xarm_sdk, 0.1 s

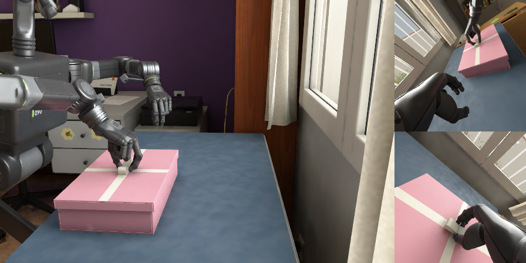R 433 -154 112, 1 0 -100, 99 11 1, 16, tips 15 33 124, 24 64 125, 7 65 125, -10 43 56, -22 42 51. L 413 194 144, 10 -14 -98, -56 81 -18, 36, tips 15 -21 124, 24 -72 125, 6 -73 125, -10 -40 66, -22 -39 59. Base. Camera 820 -1009 469, -20 94 -28, 98 21 -1
right.set_servo_cartesian([433.1, -154.1, 111.6, 179.5, -0.1, 96.1])
right.set_gripper_position(141)
right.move_thumb(15.0, 33.5, 124.4)
right.move_index(24.1, 64.3, 125.1)
right.move_middle(6.6, 64.6, 125.1)
right.move_ring(-10.4, 43.3, 55.6)
right.move_little(-22.0, 41.9, 50.7)
left.set_servo_cartesian([412.6, 194.4, 143.9, -169.8, 0.1, -145.2])
left.set_gripper_position(322)
left.move_thumb(15.2, -21.2, 124.4)
left.move_index(23.8, -72.5, 125.3)
left.move_middle(6.0, -72.6, 124.9)
left.move_ring(-10.0, -40.4, 65.6)
left.move_little(-21.6, -39.2, 59.5)
base.move(0.0, 0.0, 0.0)

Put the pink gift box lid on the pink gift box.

right.set_servo_cartesian([432.7, -154.0, 110.1, 179.5, -0.1, 96.1])
right.set_gripper_position(10)
right.move_thumb(19.2, 63.4, 111.3)
right.move_index(21.7, 48.7, 119.4)
right.move_middle(5.6, 49.6, 118.7)
right.move_ring(-10.6, 43.6, 55.4)
right.move_little(-21.5, 41.9, 50.7)
left.set_servo_cartesian([412.6, 194.6, 143.8, -169.8, 0.0, -145.2])
left.set_gripper_position(317)
left.move_thumb(15.1, -21.3, 124.4)
left.move_index(23.7, -72.1, 125.3)
left.move_middle(6.0, -72.7, 124.9)
left.move_ring(-10.0, -40.3, 65.5)
left.move_little(-21.1, -39.1, 59.5)
base.move(-0.1, 0.2, 0.0)
